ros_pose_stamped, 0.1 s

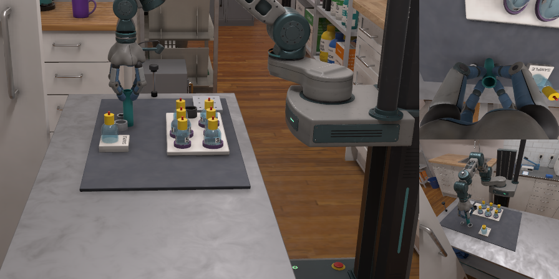R 633 -112 110, 0 0 -100, 65 76 0, 23, tips 0 -20 157, 21 0 157, 0 22 157, -22 0 156. Camera 539 1809 743, -7 -92 -38, -100 7 2
pose: {position: {x: 0.6329, y: -0.1117, z: 0.1103}, orientation: {x: 0.347, y: 0.938, z: 0.000, w: 0.001}}
gripper: {position: 0.0229}
thumb: {thumb_x: 0.0000, thumb_y: -0.0202, thumb_z: 0.1570}
index: {index_x: 0.0214, index_y: 0.0000, index_z: 0.1569}
middle: {middle_x: 0.0000, middle_y: 0.0217, middle_z: 0.1571}
ring: {ring_x: -0.0218, ring_y: 0.0000, ring_z: 0.1564}

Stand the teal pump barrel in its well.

pose: {position: {x: 0.6320, y: -0.1115, z: 0.1132}, orientation: {x: 0.347, y: 0.938, z: -0.001, w: 0.001}}
gripper: {position: 0.0079}
thumb: {thumb_x: 0.0000, thumb_y: -0.0081, thumb_z: 0.1515}
index: {index_x: 0.0045, index_y: 0.0000, index_z: 0.1485}
middle: {middle_x: 0.0000, middle_y: 0.0036, middle_z: 0.1478}
ring: {ring_x: -0.0054, ring_y: 0.0000, ring_z: 0.1487}
